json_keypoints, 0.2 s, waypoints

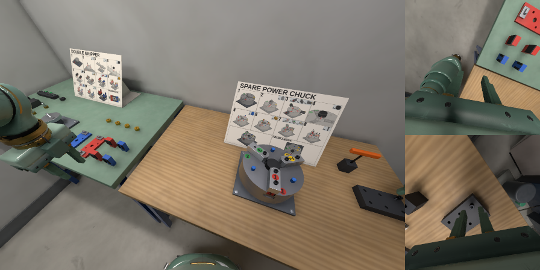R 326 -690 74, -1 -1 -100, -73 -69 1, 26. L 348 376 197, -1 0 -100, 99 -17 -1, 42. Base. Camera 152 1 539, 69 1 -72, 1 -100 0
{"right": {"points": [326.8, -689.7, 193.9, 342.8, -674.5, 73.7, 309.1, -706.3, 74.1]}, "left": {"points": [348.4, 376.2, 316.5, 378.1, 370.7, 196.4, 317.4, 381.0, 196.7]}, "base": [0.0, 0.0, 0.000]}

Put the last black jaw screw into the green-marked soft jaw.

{"right": {"points": [329.0, -692.4, 179.3, 345.7, -677.1, 59.2, 312.0, -708.9, 59.4]}, "left": {"points": [348.6, 376.4, 316.4, 378.2, 370.9, 196.2, 317.5, 381.2, 196.5]}}
